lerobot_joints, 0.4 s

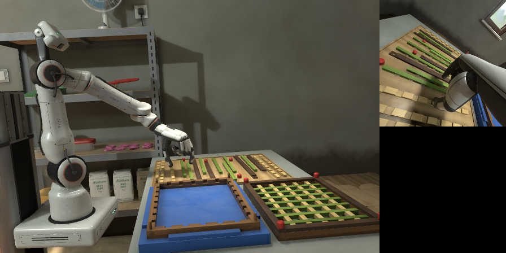R joints -45 -11 131 -64 46 71, 465 265 820, 11 0 -99, 99 -3 11, 47, tips 21 19 177, 21 113 178, 9 62 105, -14 57 94, -31 55 84. Torso joints 291. Base. Camera 593 -1077 1171, -6 99 -14, 100 5 -6
{"j1.pos": -45.4, "j2.pos": -11.0, "j3.pos": 131.0, "j4.pos": -63.8, "j5.pos": 46.0, "j6.pos": 70.9, "grip.pos": 35, "thumb_x.pos": 21.3, "thumb_y.pos": 19.1, "thumb_z.pos": 176.6, "index_x.pos": 21.5, "index_y.pos": 113.1, "index_z.pos": 178.2, "middle_x.pos": 8.5, "middle_y.pos": 62.0, "middle_z.pos": 105.2, "ring_x.pos": -14.2, "ring_y.pos": 57.2, "ring_z.pos": 93.7, "little_x.pos": -30.6, "little_y.pos": 55.3, "little_z.pos": 84.3, "t1.pos": 291.0, "forward.pos": 0.0, "left.pos": 0.0, "turn_left.pos": 0.0}

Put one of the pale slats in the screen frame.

{"j1.pos": -45.8, "j2.pos": -11.2, "j3.pos": 130.8, "j4.pos": -62.4, "j5.pos": 46.3, "j6.pos": 69.1, "grip.pos": 24, "thumb_x.pos": 22.9, "thumb_y.pos": 30.0, "thumb_z.pos": 159.8, "index_x.pos": 23.5, "index_y.pos": 101.1, "index_z.pos": 157.4, "middle_x.pos": 8.5, "middle_y.pos": 62.1, "middle_z.pos": 105.2, "ring_x.pos": -14.2, "ring_y.pos": 57.3, "ring_z.pos": 93.9, "little_x.pos": -30.3, "little_y.pos": 55.3, "little_z.pos": 84.2, "t1.pos": 291.0, "forward.pos": 0.0, "left.pos": -0.1, "turn_left.pos": 0.0}
